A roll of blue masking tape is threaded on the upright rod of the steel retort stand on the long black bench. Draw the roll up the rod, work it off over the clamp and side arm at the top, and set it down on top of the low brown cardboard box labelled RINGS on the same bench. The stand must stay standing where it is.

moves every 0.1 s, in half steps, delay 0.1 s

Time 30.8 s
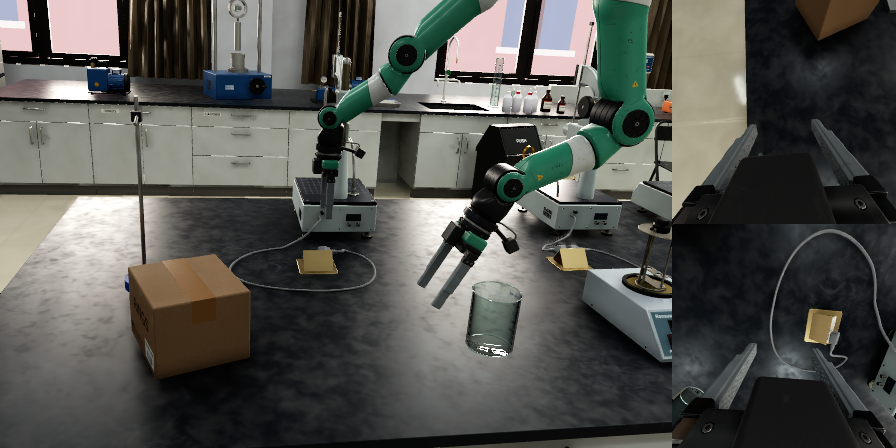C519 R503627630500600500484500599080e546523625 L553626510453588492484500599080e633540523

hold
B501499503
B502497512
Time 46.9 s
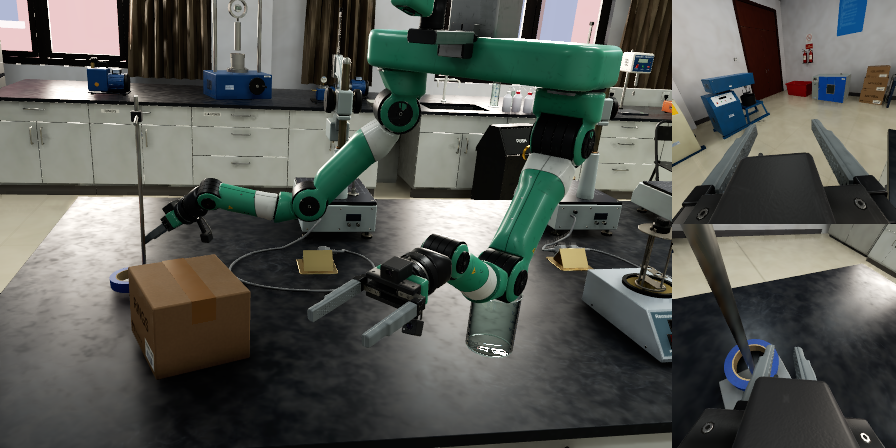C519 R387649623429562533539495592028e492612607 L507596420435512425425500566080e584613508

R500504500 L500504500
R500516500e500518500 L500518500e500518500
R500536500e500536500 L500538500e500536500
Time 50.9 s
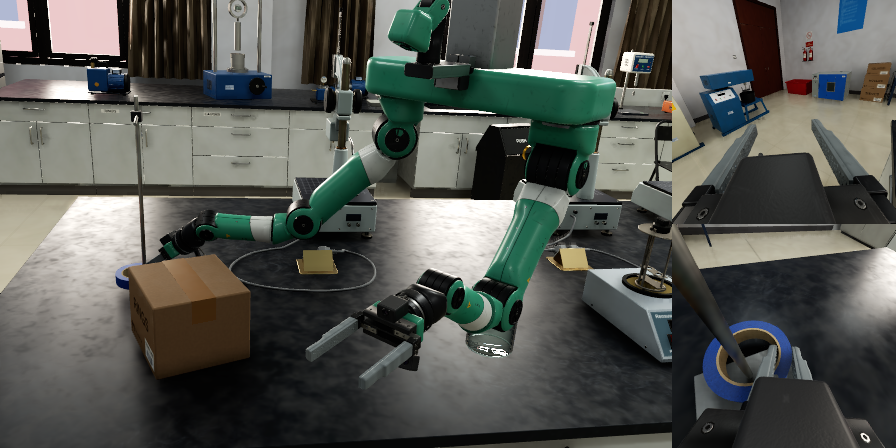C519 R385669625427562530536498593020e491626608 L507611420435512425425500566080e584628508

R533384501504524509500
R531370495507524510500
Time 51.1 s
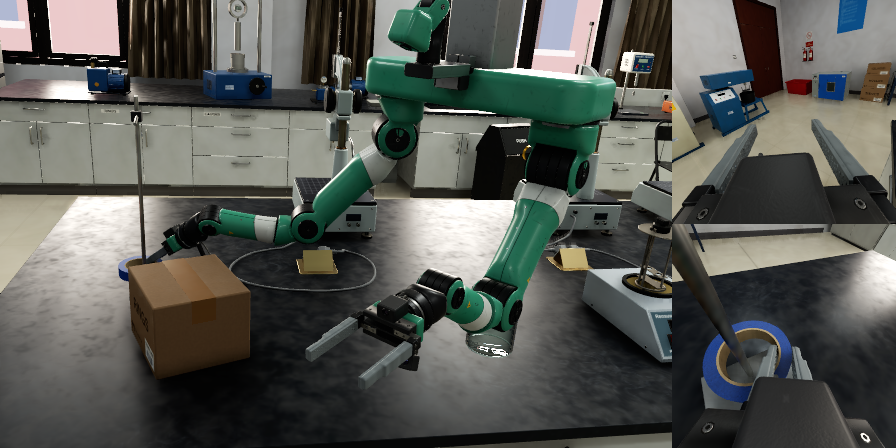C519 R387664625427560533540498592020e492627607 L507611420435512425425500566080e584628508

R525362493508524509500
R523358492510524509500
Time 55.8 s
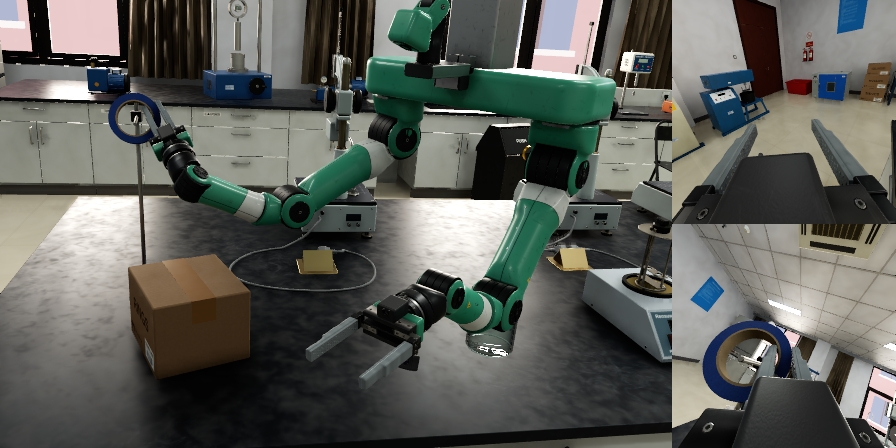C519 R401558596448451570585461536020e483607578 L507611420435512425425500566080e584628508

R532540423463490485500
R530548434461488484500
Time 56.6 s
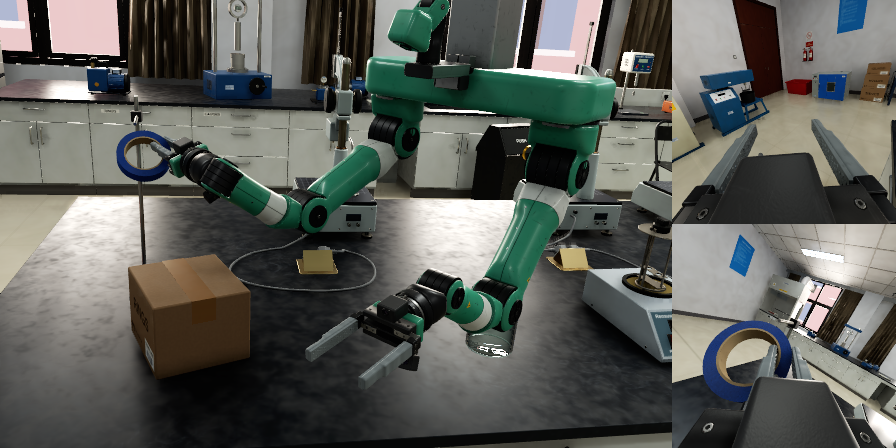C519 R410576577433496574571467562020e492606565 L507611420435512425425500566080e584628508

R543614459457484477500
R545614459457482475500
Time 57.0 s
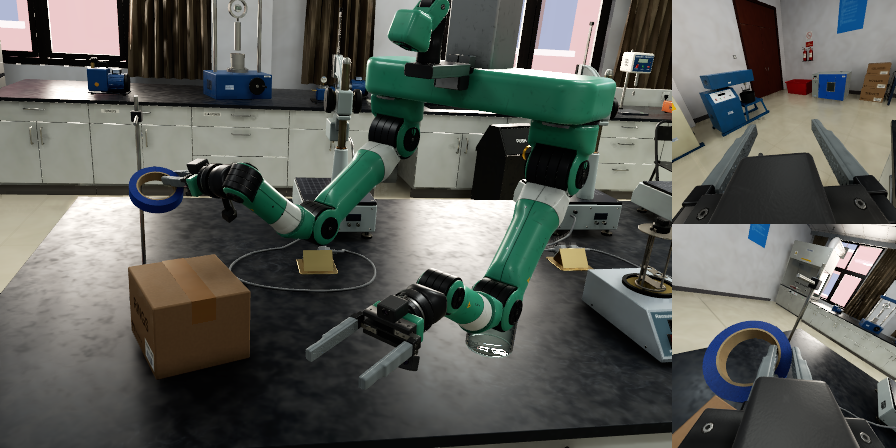C519 R418596570427524564560476576020e499614565 L507611420435512425425500566080e584628508

R546612456457480477500
R546612456460480478500
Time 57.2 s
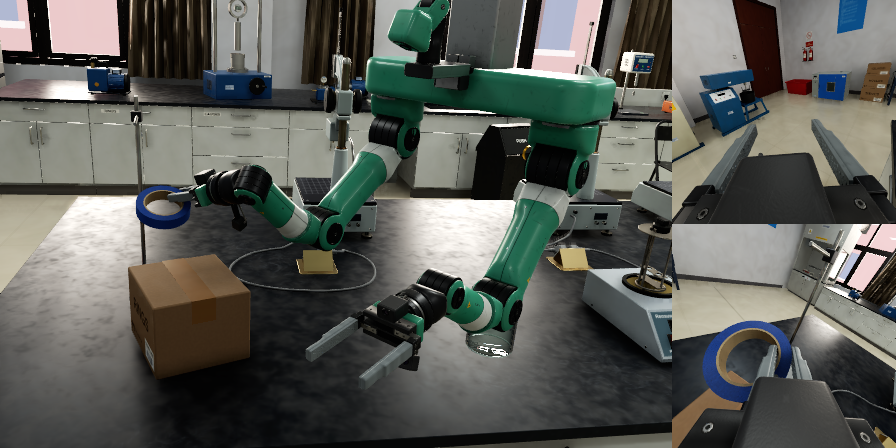C519 R421603567426533559556480581020e500615565 L507611420435512425425500566080e584628508

R543606458460480478500
R542600460463480481500
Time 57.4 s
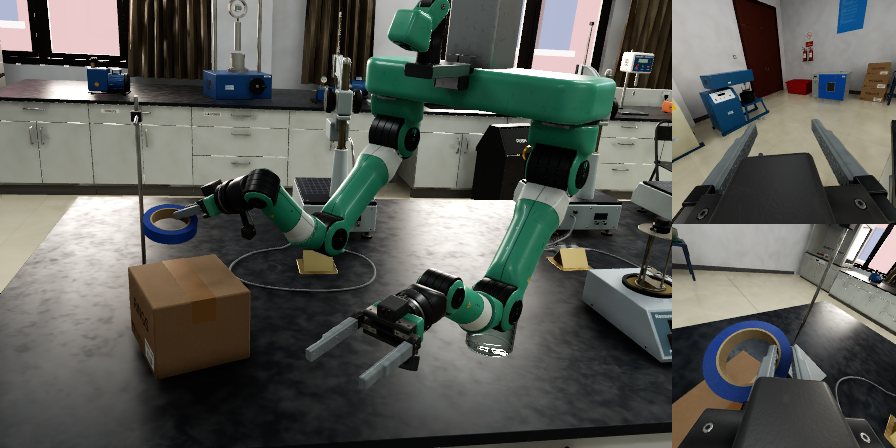C519 R425614563425546548548488587020e505621568 L507611420435512425425500566080e584628508

R534582468469484483500
R529564476477486486500
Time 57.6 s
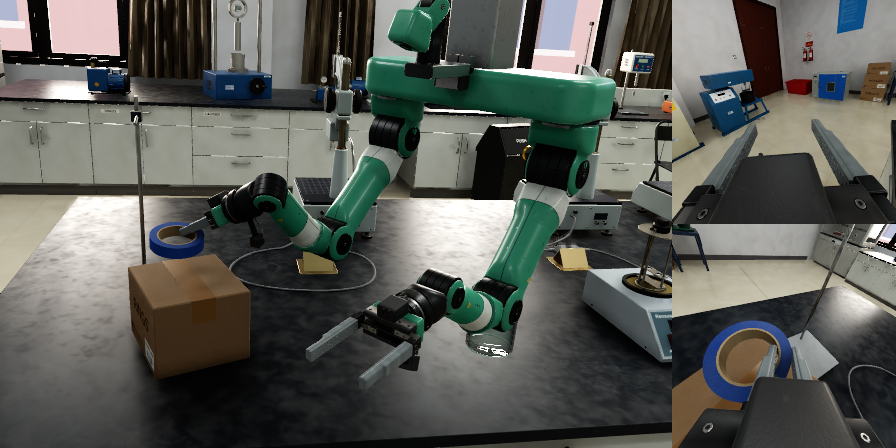C519 R428620560426553541544493589020e506623569 L507611420435512425425500566080e584628508

R518540486484492489500
hold
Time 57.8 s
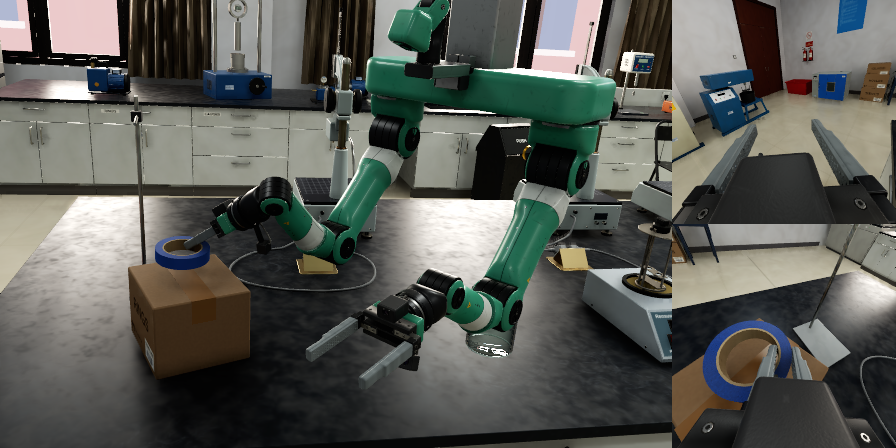C519 R430626558426558534540498591020e508625571 L507611420435512425425500566080e584628508

hold
hold
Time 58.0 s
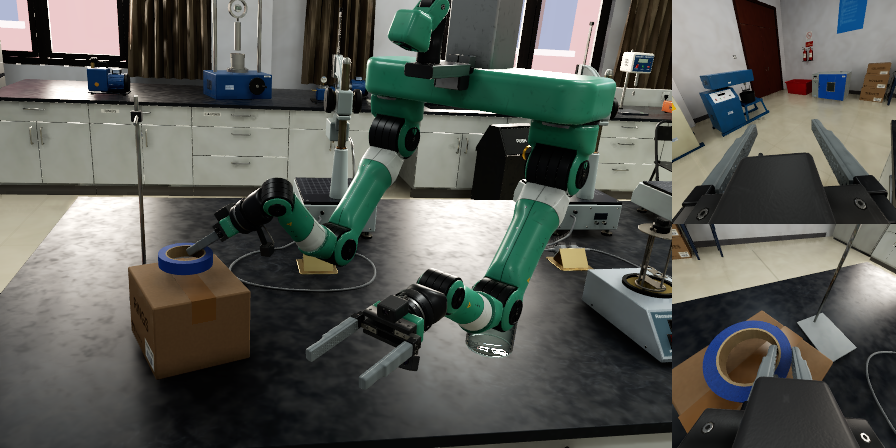C519 R431628557427561531539499592020e508626572 L507611420435512425425500566080e584628508

hold
R500514500498500501500
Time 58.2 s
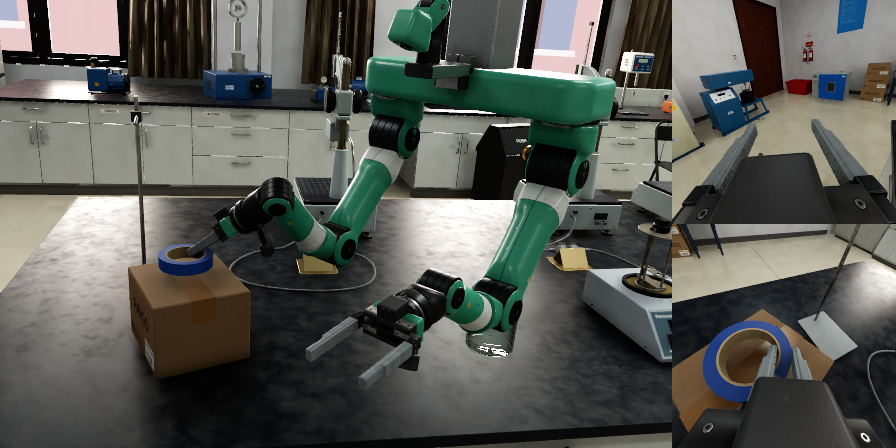C519 R431629557428562531539500592020e508626572 L507611420435512425425500566080e584628508

R500530500497500499500
R500538500
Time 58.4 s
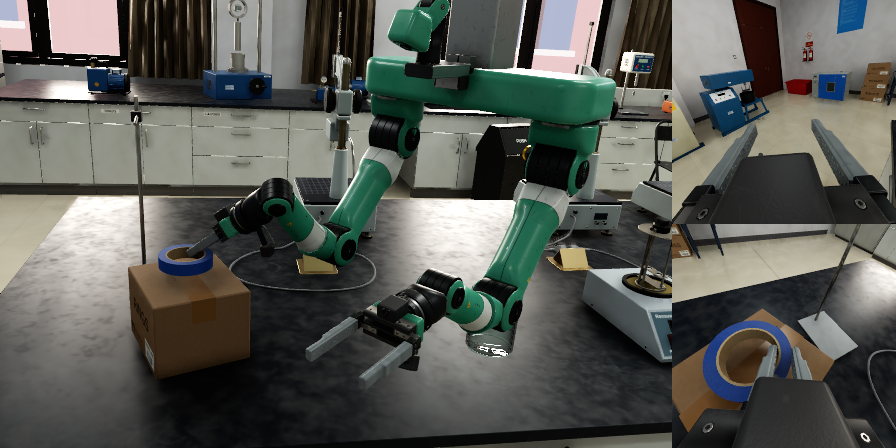C519 R431629557427562530539500592020e508626572 L507611420435512425425500566080e584628508

R502538499
R501530497
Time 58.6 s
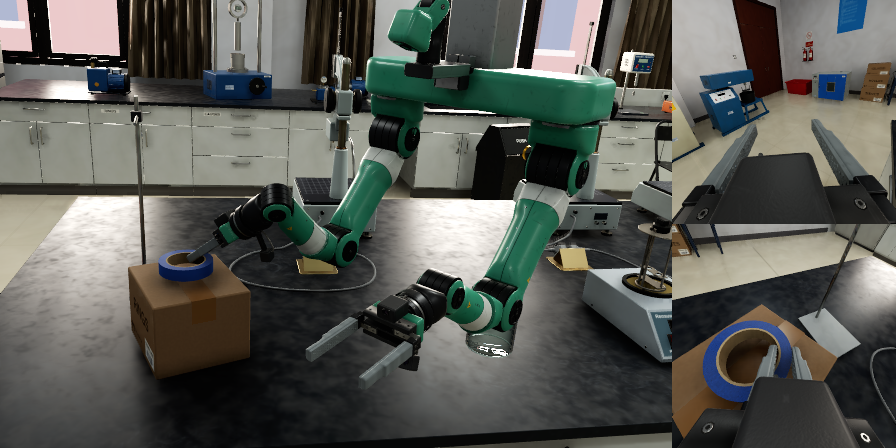C519 R431633557428562530539500592020e509628574 L507611420435512425425500566080e584628508

R501526497
hold
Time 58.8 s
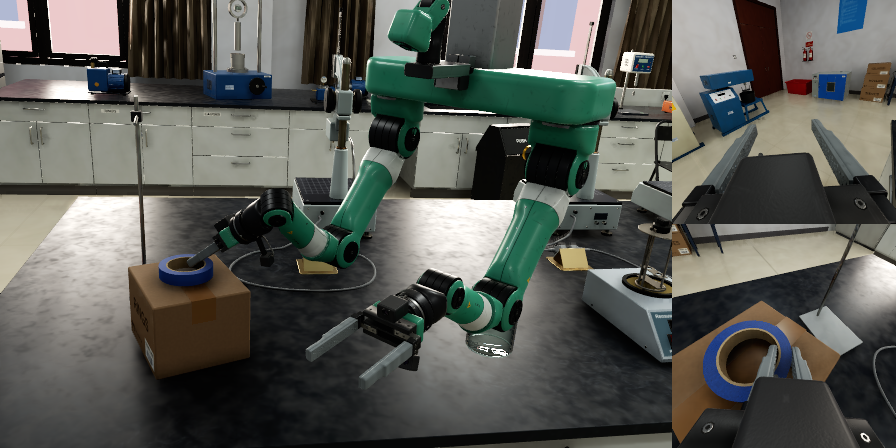C519 R432635557428562530539500592020e510628574 L507611420435512425425500566080e584628508

R500508500
hold
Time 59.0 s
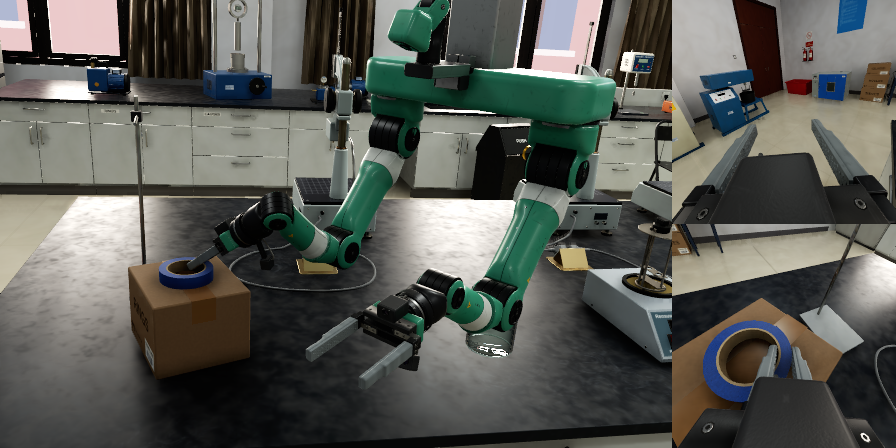C519 R432636557428562530539500592020e510629575 L507611420435512425425500566080e584628508

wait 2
R498502501500500500522
hold
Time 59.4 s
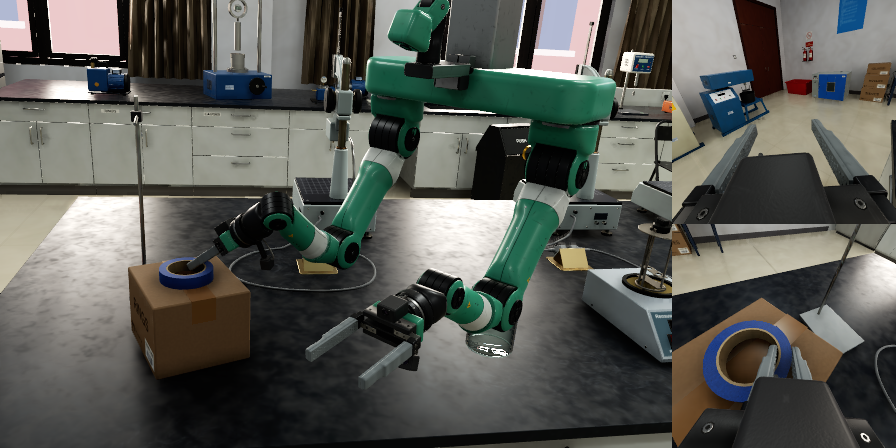C519 R432636557428562530539500592020e510629575 L507611420435512425425500566080e584628508

hold
hold
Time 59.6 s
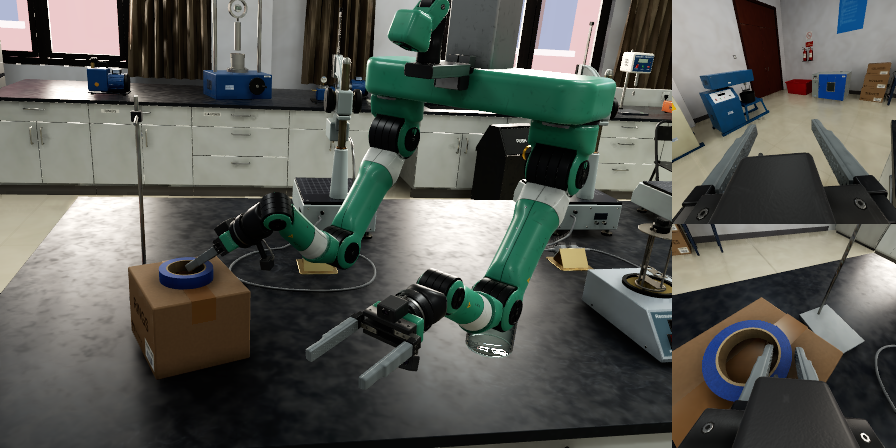C519 R431637557428562530539500592039e510629575 L507611420435512425425500566080e584628508

R502498499
R510484498
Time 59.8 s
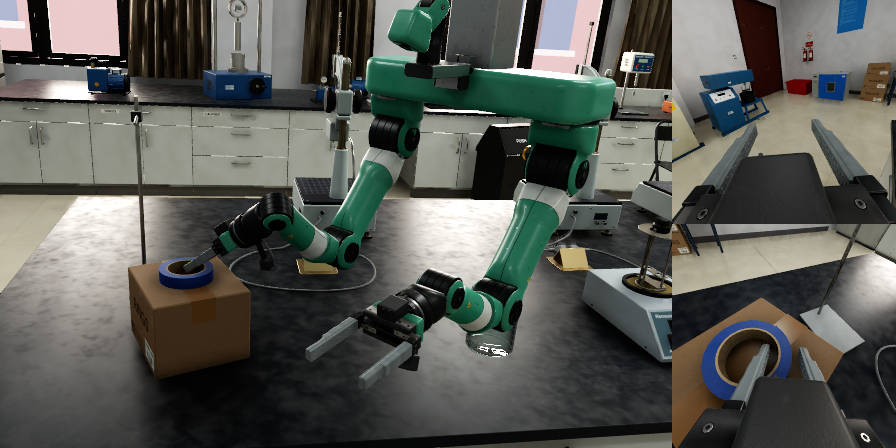C519 R431637557428562530539500592042e510629575 L507611420435512425425500566080e584628508

R519464494
R528436490502500506500
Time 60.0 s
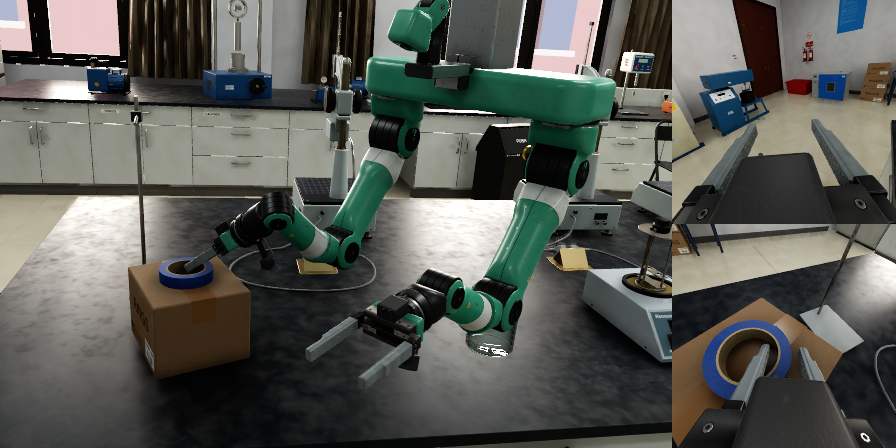C519 R432636557428562530539500592042e510629575 L507611420435512425425500566080e584628508

R536416487505500511538
R537400486507500517500
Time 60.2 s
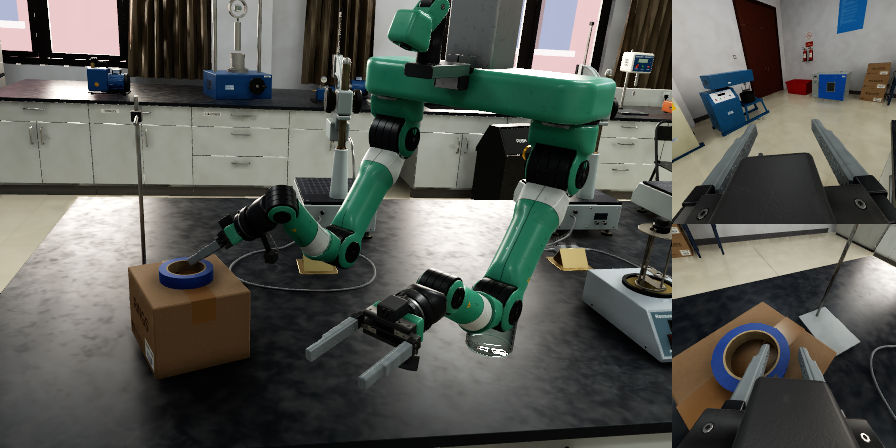C519 R434631556427561530538500592042e510628573 L507611420435512425425500566080e584628508

R535392485508500518500
R528396488507500517500
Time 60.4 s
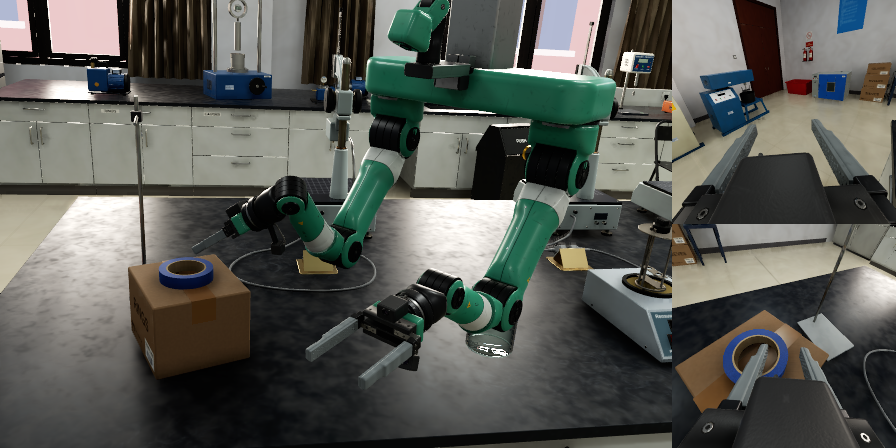C519 R437623555424557531538501592054e511627571 L507611420435512425425500566080e584628508

R522408490506500515500
R515438495
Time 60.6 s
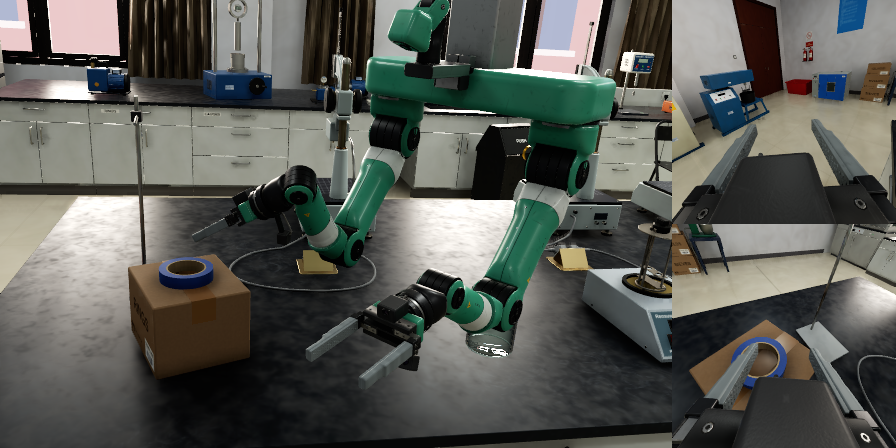C519 R440614554422553532538501593080e512625567 L507611420435512425425500566080e584628508

hold
hold
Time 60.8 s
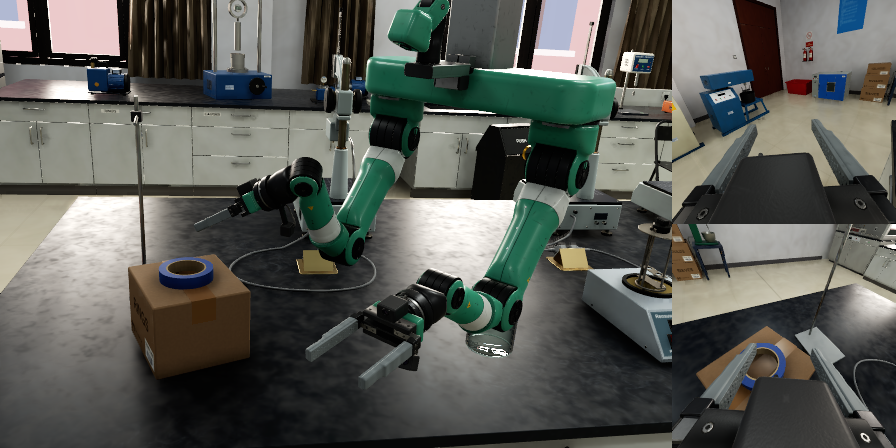C519 R441609553420551532538501593080e512623565 L507611420435512425425500566080e584628508

hold
hold
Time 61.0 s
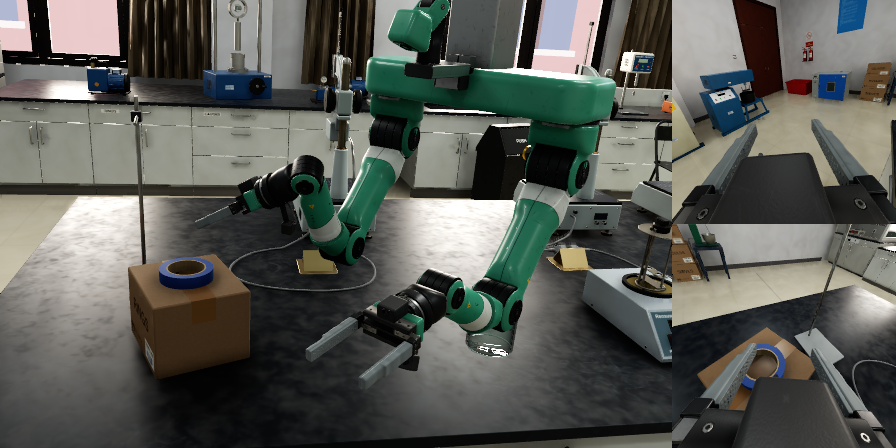C519 R441608553420550533538501593080e512622564 L507611420435512425425500566080e584628508

hold
hold
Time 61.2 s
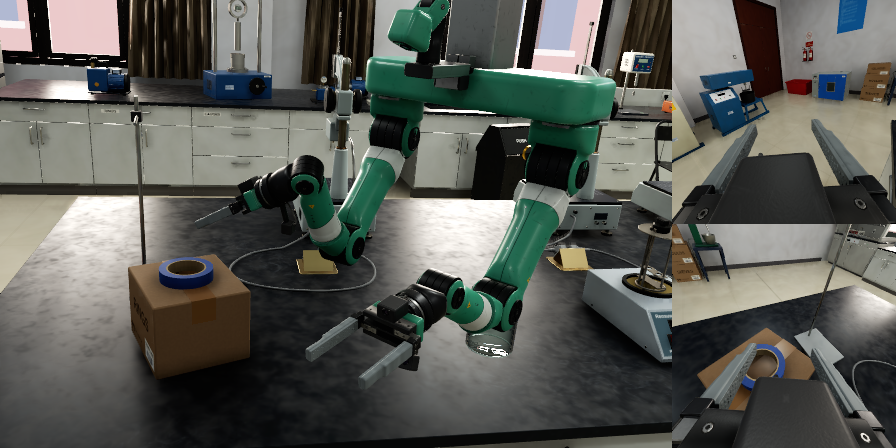C519 R441608553420550533538500592080e512622564 L507611420435512425425500566080e584628508

hold
hold
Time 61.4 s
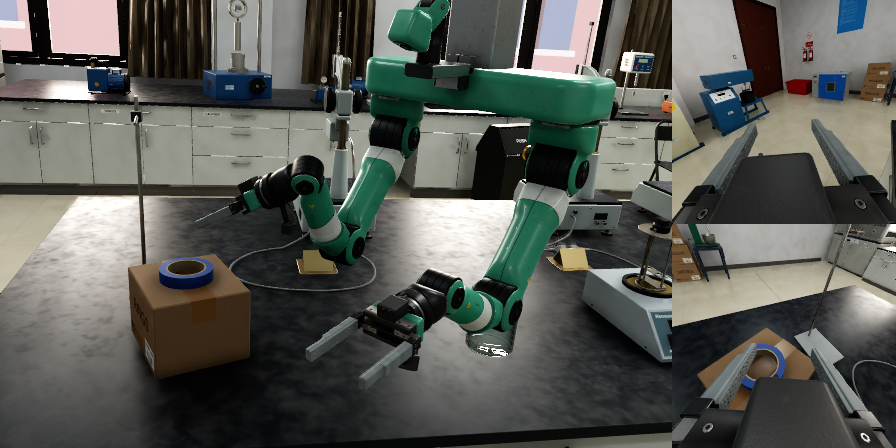C519 R441608553420550533538500592080e512622564 L507611420435512425425500566080e584628508

hold
hold
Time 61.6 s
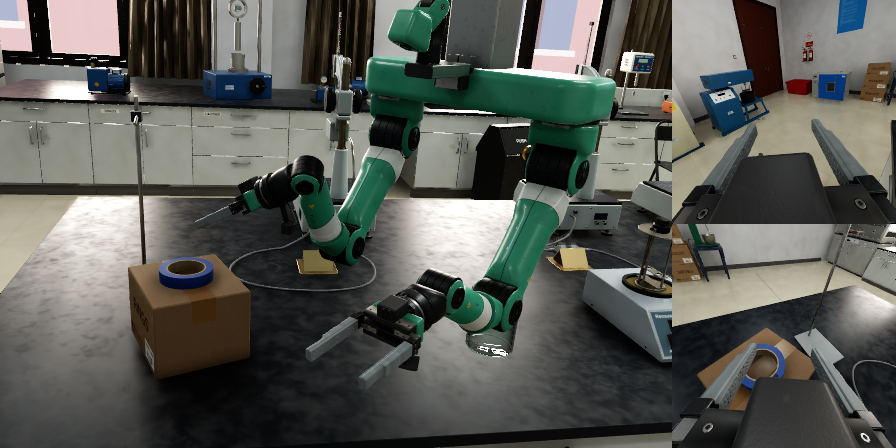C519 R441608553420550533538500592080e512622564 L507611420435512425425500566080e584628508

done
